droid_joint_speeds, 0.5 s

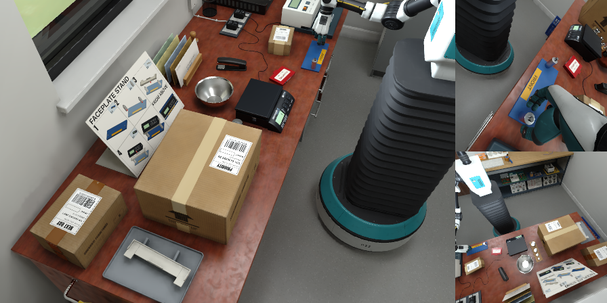R joints 22 31 73 46 -96 -89, 428 -439 50, -4 -33 -94, 13 93 -34, 37, tips 15 21 124, 24 73 125, 6 73 125, -10 40 66, -21 39 59. Torso joints 384. Base. Camera 443 1312 1284, 17 -59 -79, -97 -26 -1

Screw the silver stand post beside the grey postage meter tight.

[0.09, -0.10, -0.11, -0.25, -0.31, -1.22, 0.61, 0.000, 0.000, 0.000, 0.000, 0.000, 0.000, 0.000, 0.000, 0.000, 0.000, 0.000, 0.000, 0.000, 0.000, 0.000, 0.000, 0.000, 0.000, 0.000]
